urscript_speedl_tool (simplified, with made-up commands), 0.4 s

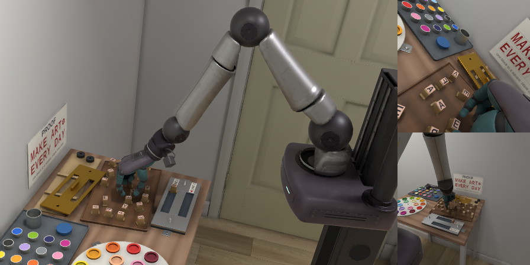R -65 957 1243, 0 100 0, -98 0 -18, 12, tips 15 28 124, 15 66 125, 7 44 74, -10 40 66, -22 39 60. Base. Camera 1005, 7 51 86, 99 -14 0

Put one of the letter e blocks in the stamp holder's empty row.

speedl(in_tool([-0.001, 0.001, 0.034, 0.00, 0.00, -0.01]), a=5)
rq_move(228)
set_thumb([0.000, 0.005, 0.000])
set_index([0.000, -0.005, 0.000])
set_middle([0.000, 0.000, 0.000])
set_ring([0.000, 0.000, 0.000])
set_little([0.000, 0.000, 0.000])
set_base([0.000, 0.000, 0.000])
